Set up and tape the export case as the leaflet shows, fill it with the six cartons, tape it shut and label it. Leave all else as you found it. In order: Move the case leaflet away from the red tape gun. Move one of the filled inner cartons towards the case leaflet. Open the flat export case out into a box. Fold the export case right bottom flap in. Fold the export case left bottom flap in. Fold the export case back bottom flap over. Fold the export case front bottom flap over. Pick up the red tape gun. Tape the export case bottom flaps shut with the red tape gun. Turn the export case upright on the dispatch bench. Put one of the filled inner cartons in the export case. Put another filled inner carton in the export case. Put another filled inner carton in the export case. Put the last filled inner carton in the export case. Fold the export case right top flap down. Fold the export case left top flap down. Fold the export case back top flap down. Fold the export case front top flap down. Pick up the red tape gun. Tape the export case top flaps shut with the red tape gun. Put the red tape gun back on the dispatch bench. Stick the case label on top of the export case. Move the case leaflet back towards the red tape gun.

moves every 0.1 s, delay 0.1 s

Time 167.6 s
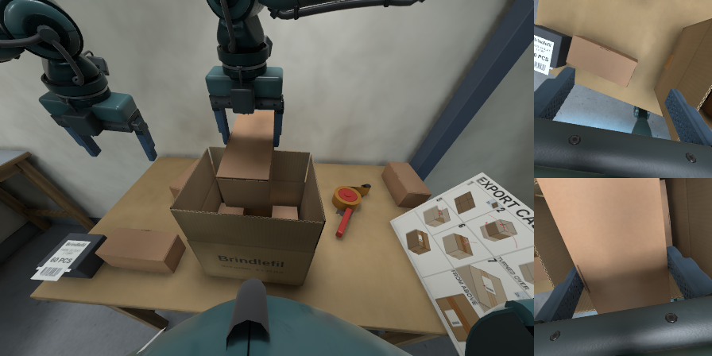C541 R492547328501599514600500491089e562486294 L424552330484597517599515505100e382505265 E496541

R500523492495500500500e499508506
R500532500493500501500e497515512
R500540507492500501500e497521517
R501546509493500499500e493524519
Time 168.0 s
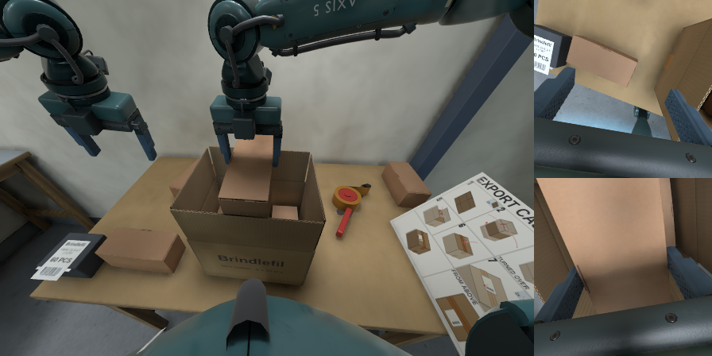C541 R492557326501600508600500491089e562490297 L424552330484597517599515506100e382505265 E496541

R500550508495500497500e486525518
R499551505497500494500e479523515
R497551502498500491500e472523512
R497549501499500490500e469524510
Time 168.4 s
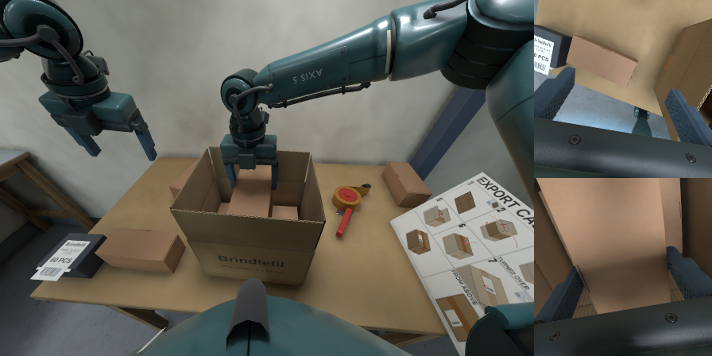C541 R492579329505600500600495491089e557501305 L424552330484597517599515505100e382505265 E496541

R497546500499500490500e469525508
R498540500500500492500e475522506
R499530499e485517505
R497519500e491512503
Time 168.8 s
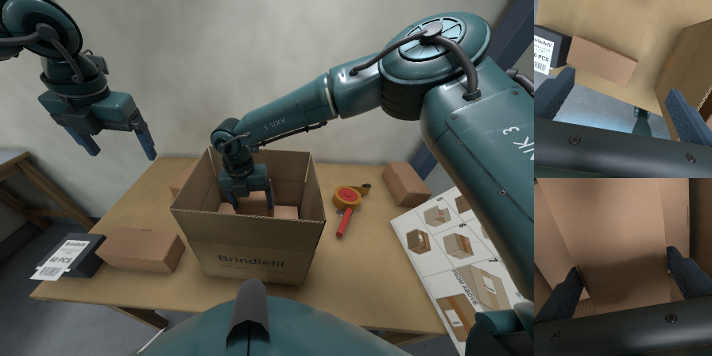C541 R491599329518598498598481492089e545511308 L424552330484597517599515505100e382505265 E496541

R491510501e489509501
R490512501500500504500e496508502
R497522500501500511500
R505529499501500514500
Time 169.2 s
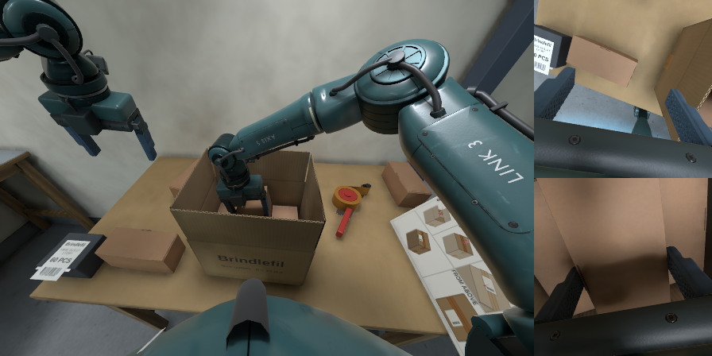C541 R488606329517599499598483491089e541515309 L424552330484597517599515505100e382505265 E496541

R506525499501500512500
R506517499500500507500
R509510498
R513506498
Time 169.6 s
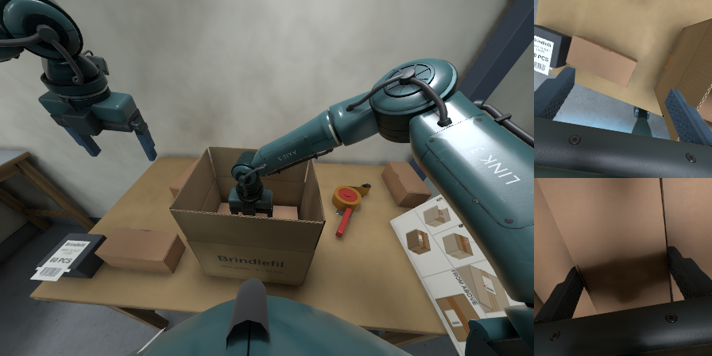C541 R490618329500600500600500491089e551520312 L424552330484597517599515505100e382505265 E496541

R515504498
R511504500500501498500
R504506500500500496500
R497506500500500494500
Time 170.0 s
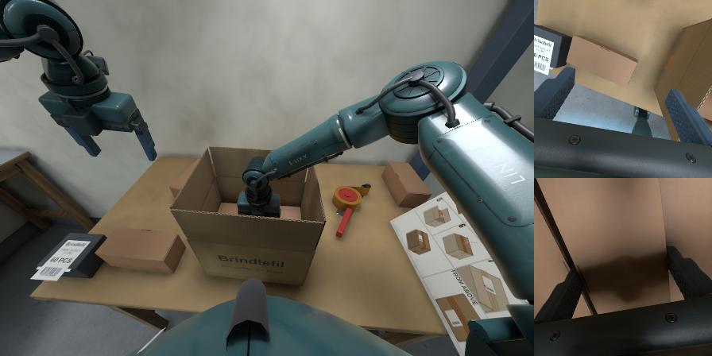C541 R494621329501600500600499491089e552521313 L424552330484597517599515505100e382505265 E496541

R496506500499500493500
R494504500499500494500e488512501
R492503500e494514502
R492502500501500502500
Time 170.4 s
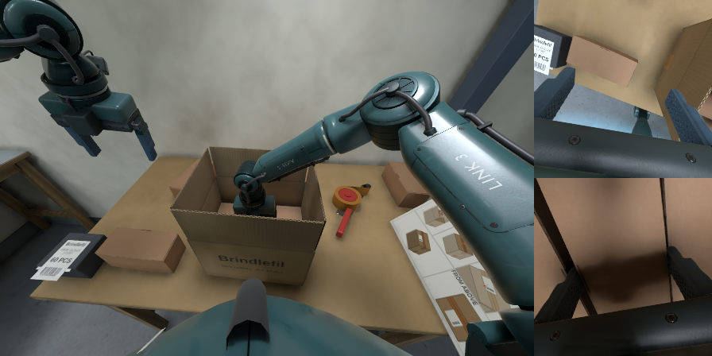C541 R493623329509600499599491491089e548524313 L424552330484597517599515505100e382505265 E496541

R497504500501500508500
R501506500501500509500
R503505499
hold
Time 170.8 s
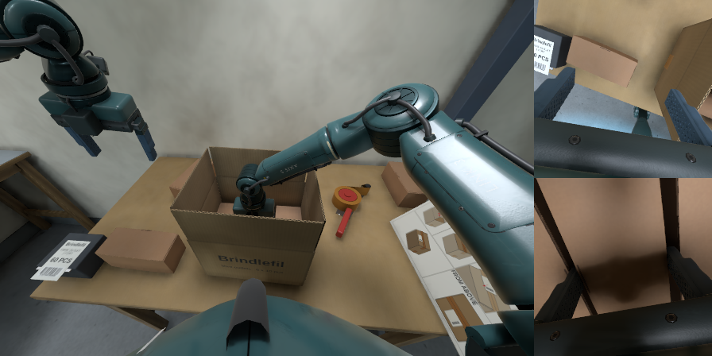C541 R491626329500600500600500491089e551527314 L424552330484597517599515505100e382505265 E496541

R501499500
hold
hold
R500500500500500500510
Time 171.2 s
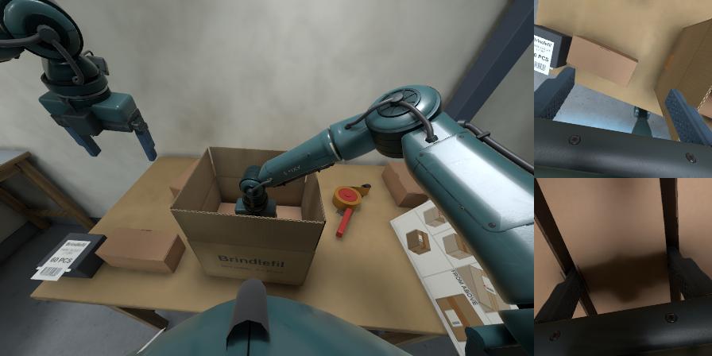C541 R492626329500600500600500491089e552528314 L424552330484597517599515505100e382505265 E496541

R500500500500500500506
hold
hold
R501493500
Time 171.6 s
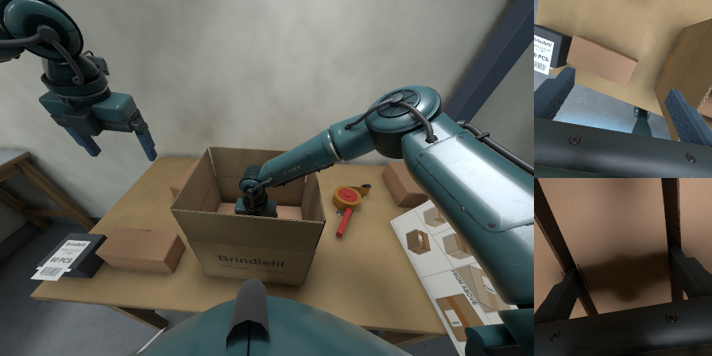C541 R492626329500600500600500491094e552528314 L424552330484597517599515505100e382505265 E496541

R501480500
R501466500
R501458500
R500453500
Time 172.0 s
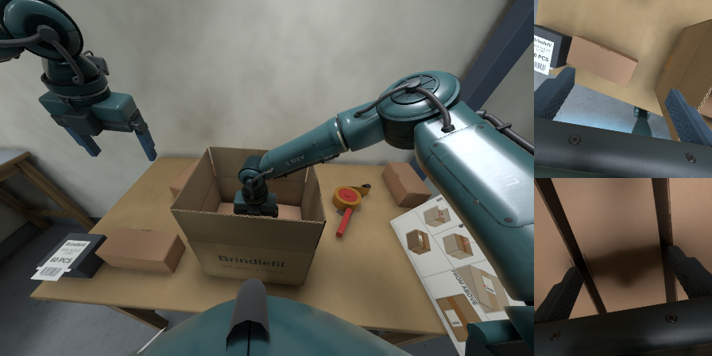C541 R492615329500600500600500491095e555520313 L424552330484597517599515505100e382505265 E496541

R500447500
R500441500
R500440499
R500438499
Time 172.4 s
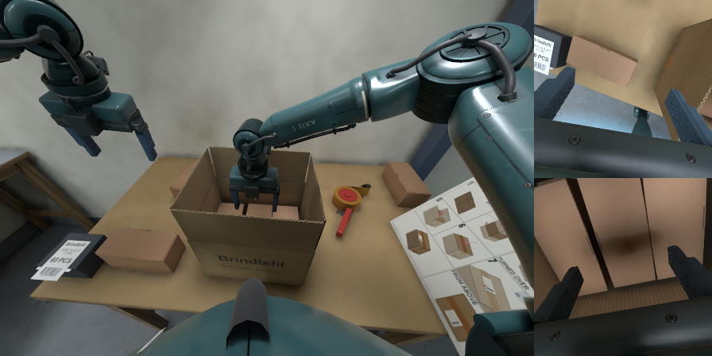C541 R492594329500600500600500491095e558511310 L424552330484597517599515505100e382505265 E496541

R500438500
R499439500
R500439500
R512452501e511481487 L493508506501500499510
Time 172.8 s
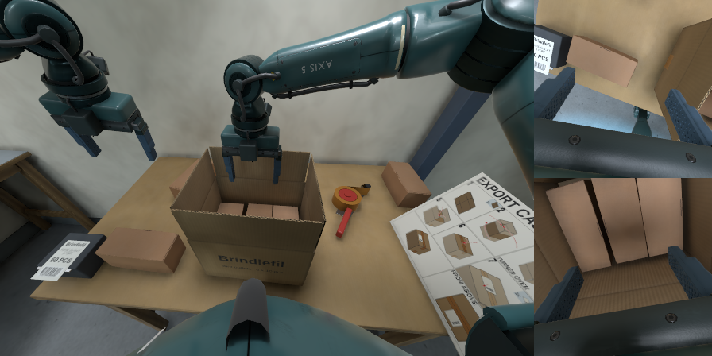C541 R492568329500600500600500491095e562500304 L424552330484597517599515505100e382505265 E496541

R533475504e529489488 L482522518502500498500
R549493506e543497490 L473533527502499497500
R554498507e546502490 L471535530503499497500
R554497507e545504487 L471535530504499497500
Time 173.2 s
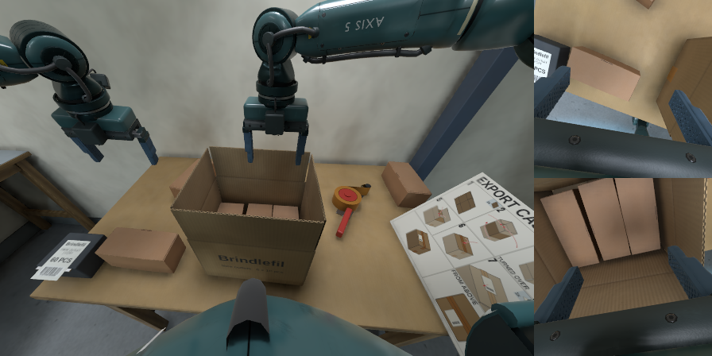C541 R506558331500600500600500491095e572495299 L416562338487597519599512507110e380510265 E496541

R555497506e543506485 L470536530504499497500
R554497507e541507484 L470535530504499497500
R554496507500500500500e539508483 L469536530504499497500
R554496507e537510481 L469536530504499497500
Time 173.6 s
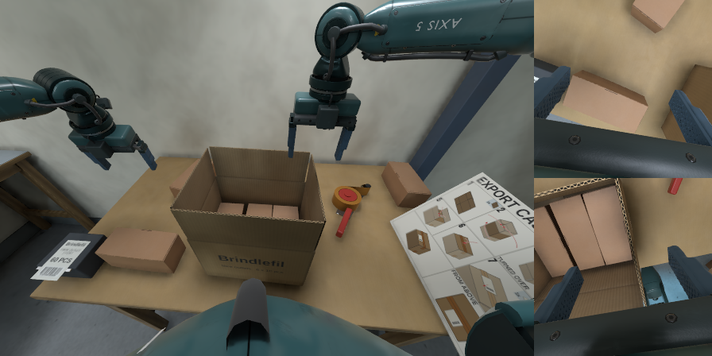C541 R530556334500600500600500491095e591498293 L404577350491597523599507508110e378517268 E496541

R553497506e533511481 L470535530504499497500
R554497506e530512481 L470535531504499497500
R554496507e528512481 L471535531504499497500
R542498505e520510486 L477527524
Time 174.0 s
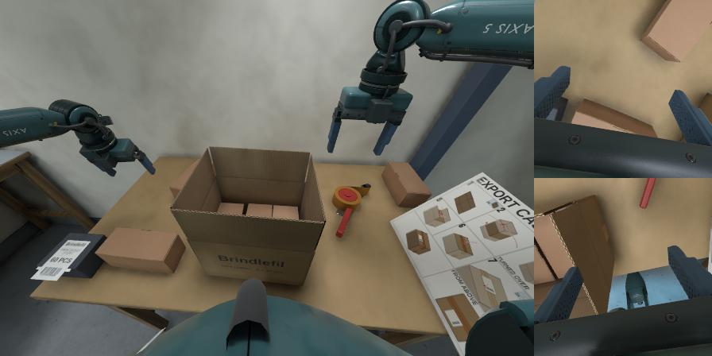C541 R555554337500600500600500491095e608504283 L390594364496596528599501510110e381527275 E496541

R522499503e509504493 L488513512502500499500
L497502504
hold
hold
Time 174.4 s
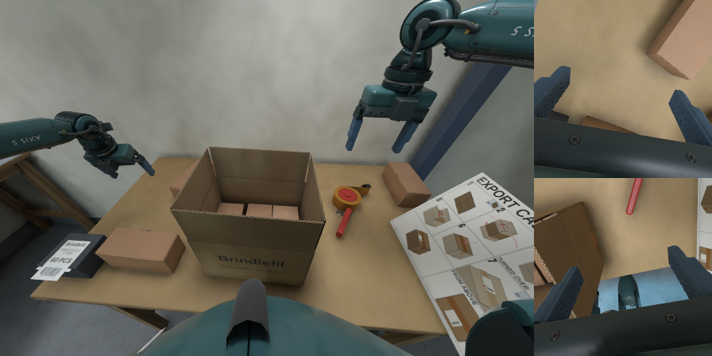C541 R560554337500600500600500491095e611505281 L386598367497596529599500510110e382529278 E496541

L501500500
B500501499
B500504494
B500510484
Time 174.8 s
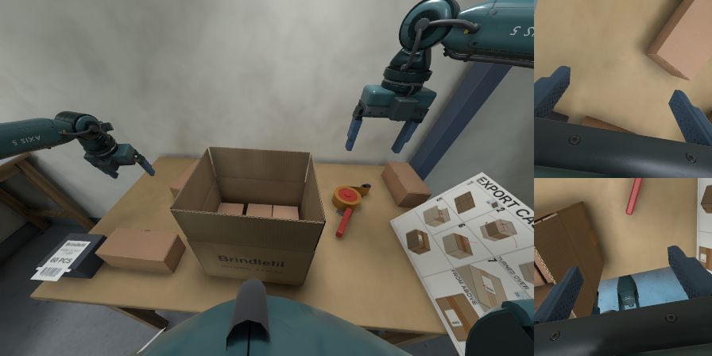C541 R560554337500600500600500491095e611505281 L387598367497596529599500510110e382529277 E496541

B499516473
B499523463
B499528454
B500532447
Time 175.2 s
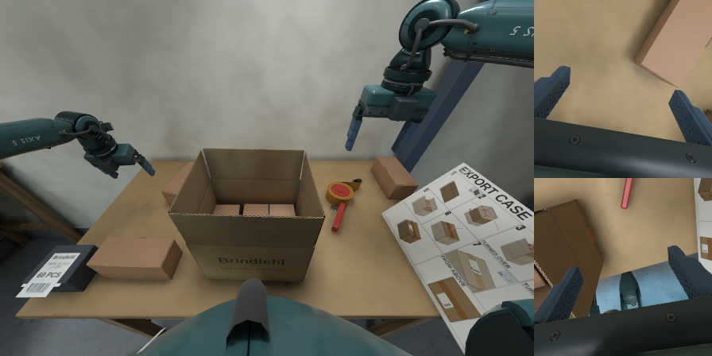C541 R560554337500600500600500491095e611505283 L387598367497596529599500510110e382529276 E496541

B500535443
B500535443
B499534443
B499531447
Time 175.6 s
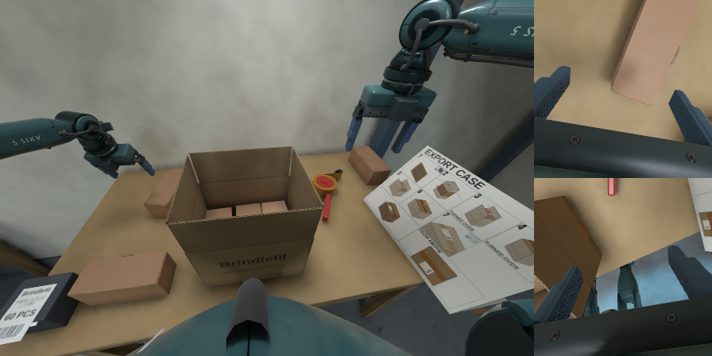C541 R560554337500600500600500491095e611505284 L387598367497596529599500510110e383529275 E496541

B500528454
B500523462
B500517471
B499510483
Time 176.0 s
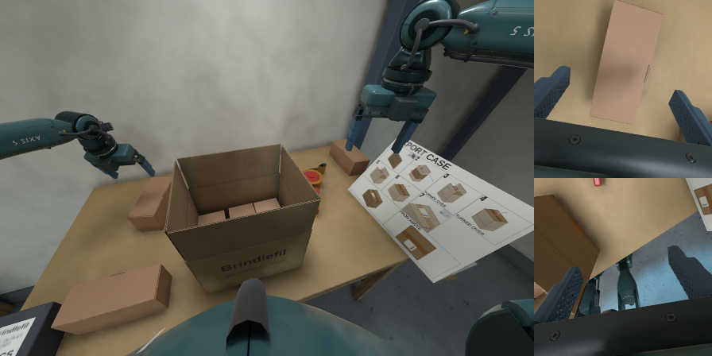C541 R560554337500600500600500491095e611505281 L387598367497596529599500510110e382529277 E496541

hold
hold
hold
hold
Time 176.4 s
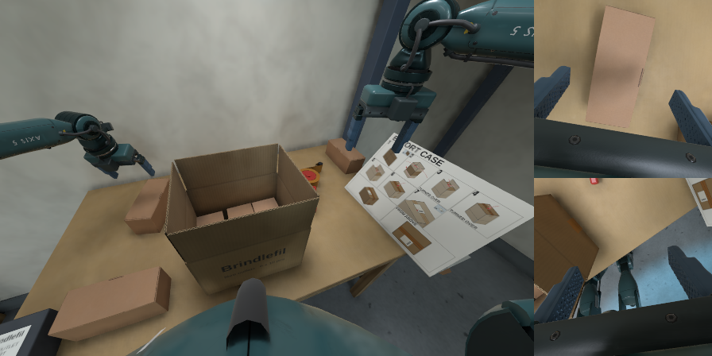C541 R560554337500600500600500491095e611505281 L387598367497596529599500510110e382529277 E496541

hold
L500498500
L500497500
hold
L500499500
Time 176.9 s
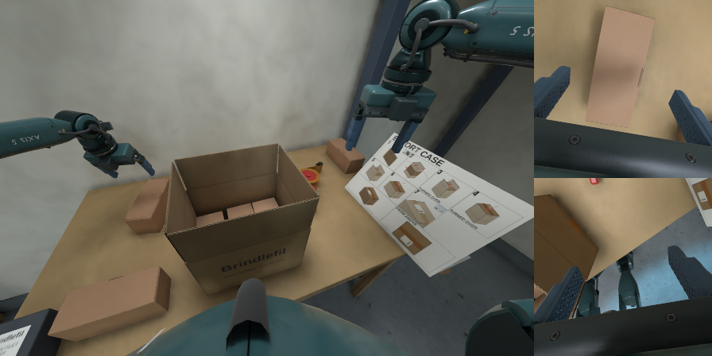C541 R560554337500600500600500491095e611505281 L387597367497596529599500510110e382529277 E496541

hold
hold
L499521502
L498542505
L498552504
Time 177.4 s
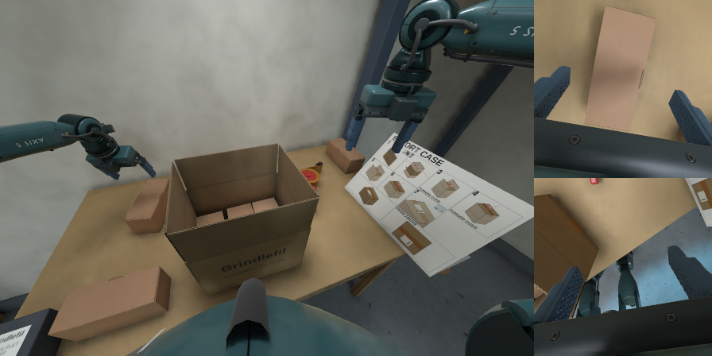C541 R560554338500600500600500491095e611505281 L386603368497596529599500510110e382530278 E496541

L499548503
L500541501
L500536501
L500531501
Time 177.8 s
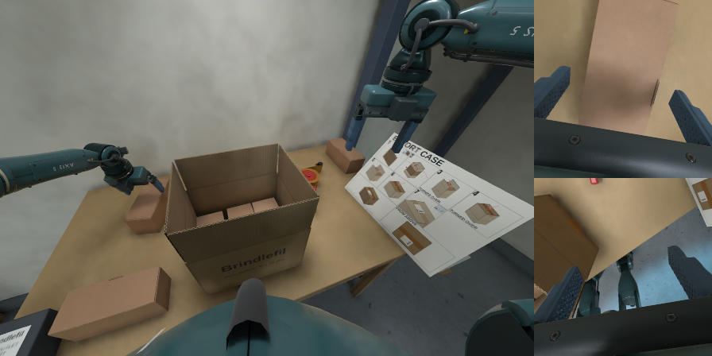C541 R560554337500600500600500491095e611505281 L386622369497596529599500510110e385540282 E496541

L500526500
L499516500
L500505500
hold
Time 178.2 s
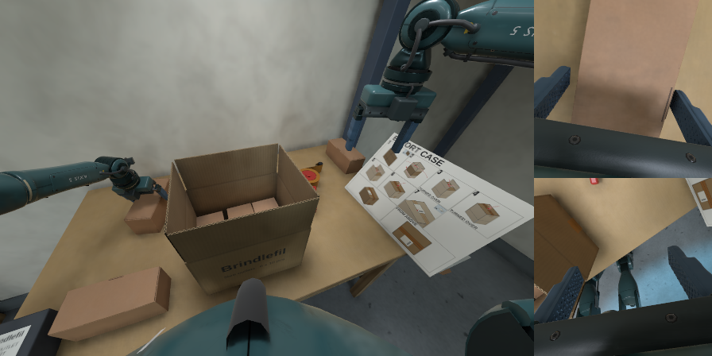C541 R560554337500600500600500491095e611505281 L386631369497596529599500510110e388546284 E496541

L500500499500500500466
hold
hold
hold
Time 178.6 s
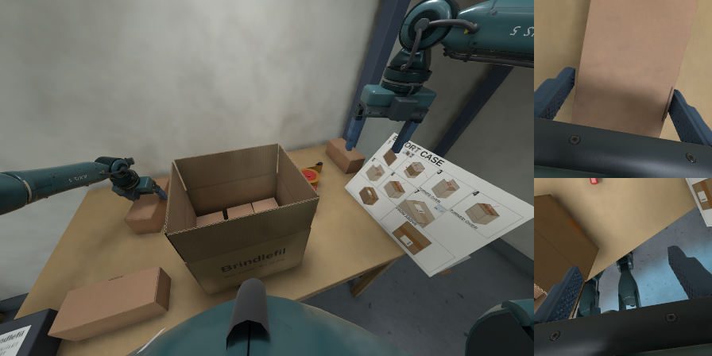C541 R560554337500600500600500491095e611505281 L386631368497596529600500510092e388546284 E496541

hold
hold
hold
hold
L499485500
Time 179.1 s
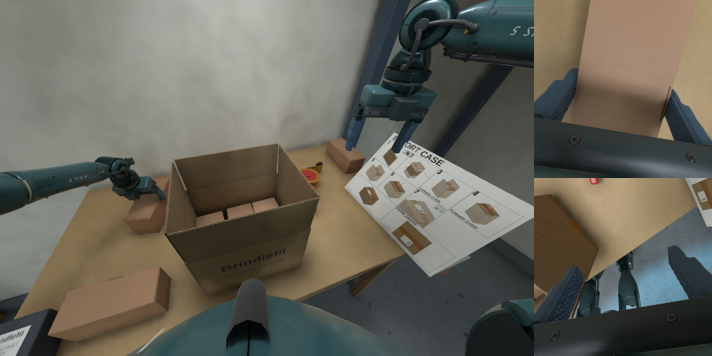C541 R560554337500600500600500491095e611505281 L386631368497596529600500510089e388546284 E496541

L501470499500499500500
Re500500500 L510453496501498501500e489469490
L520447490501498501500e488464486
L524443487502498501500
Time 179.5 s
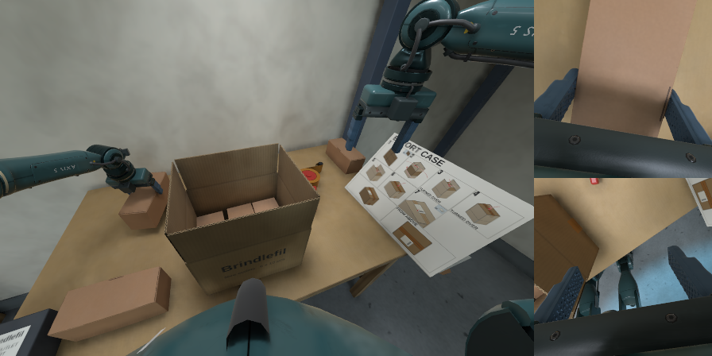C541 R560554337500600500600500491095e611505281 L389618367495596529599501512089e385539282 E496541

L524445486501498502500
L524446486501498502500
L524446487501498502500
L524446487501498501500
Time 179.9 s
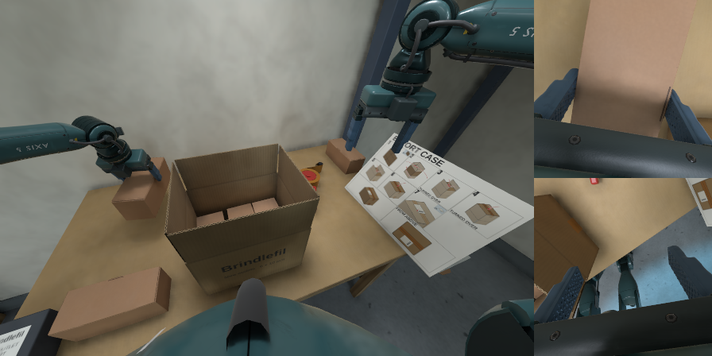C541 R560554337500600500600500491095e611505281 L398596361491595530599504515089e381527275 E496541

L525445487502498502500e501475491
L527441486502497502500e504472492
L530436484502497502500e506471493
L532438482501497502500e508473495
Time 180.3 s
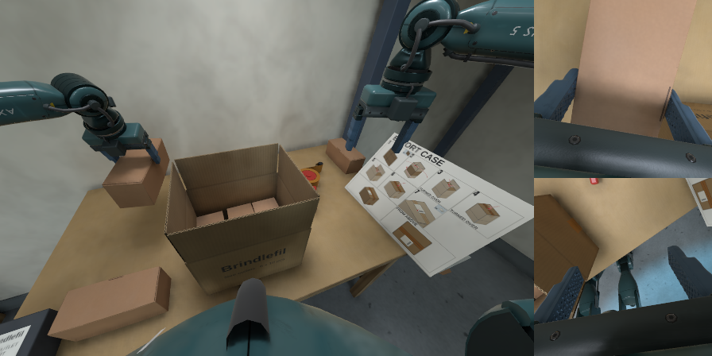C541 R560554337500600500600500491095e611505281 L408573355487594532598507519089e381516271 E496541

L532444482501497503500e511474498
L532450482502497503500e512475498
L533454482502498502500e514475499
L533461481501498502500
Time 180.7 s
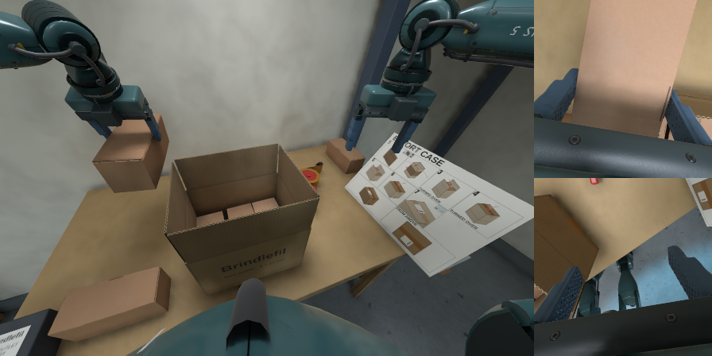C541 R560554337500600500600500491095e611505281 L421551348482593533597510524089e385506269 E496541

L532467482501498502500
L532474482501498502500
L532480482501498502500
L532487482501498502500
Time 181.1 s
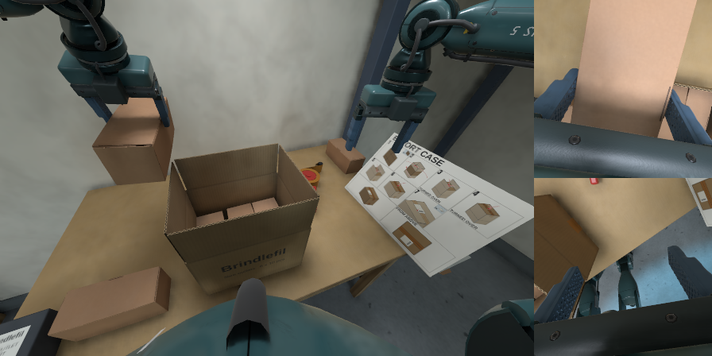C541 R560554337500600500600500491095e611505281 L436538339478592533595512528089e392495270 E496541

L533493481
L538499478501498501500e520484504
L544503474502498502500e526481506
L549504471502498503500e531481508
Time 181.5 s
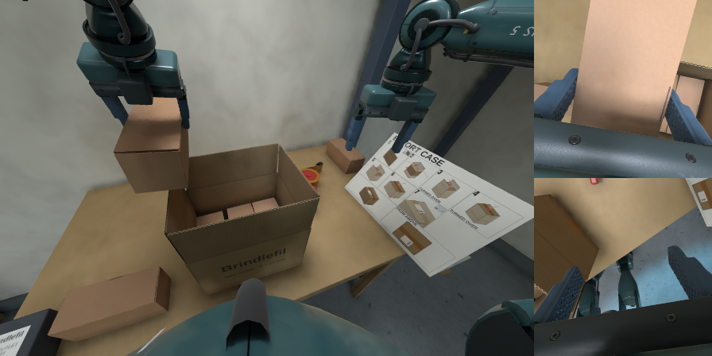C541 R560554337500600500600500491095e611505281 L452537330475590535594514531089e401489272 E496541

L547504472501498502500e533483509
L529502482e523489505
L510500494
L500499500500500500500
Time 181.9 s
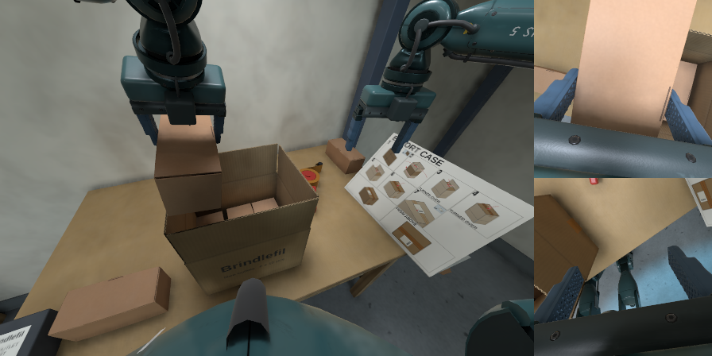C541 R560554337500600500600500491095e611505281 L465539322473590535593515533089e410484274 E496541

hold
L500501500
L499516500
L497530498500501500500
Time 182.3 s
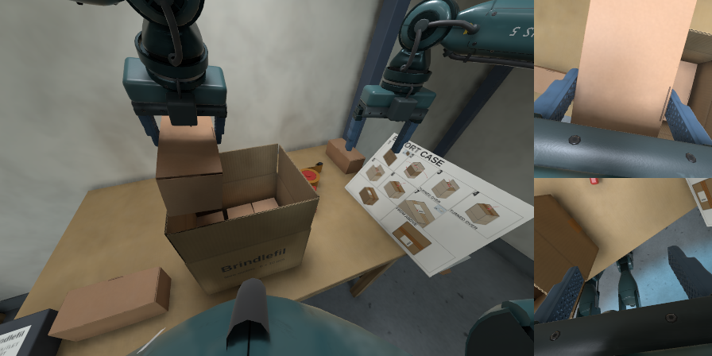C541 R560554337500600500600500491095e611505281 L465542323473590535593515533089e409485275 E496541

L498529493
L502521487
L503524490496500499500
L501534497492500498500
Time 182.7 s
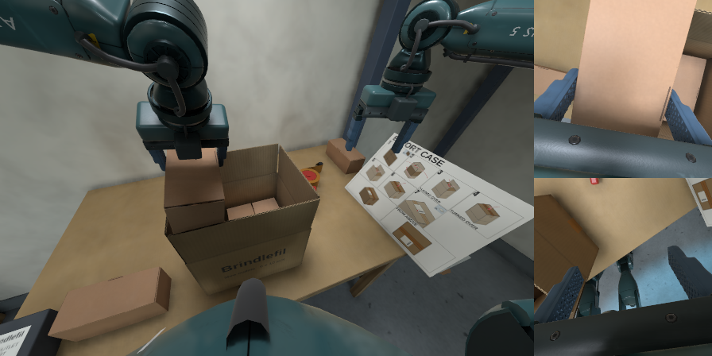C541 R560554337500600500600500491095e611505281 L465552320474590536594515532089e409487277 E496541

L498544505490500497500e500520518
L497549508492499497500e501522519
L497553505494500498500e502524520
L497554501e503524519
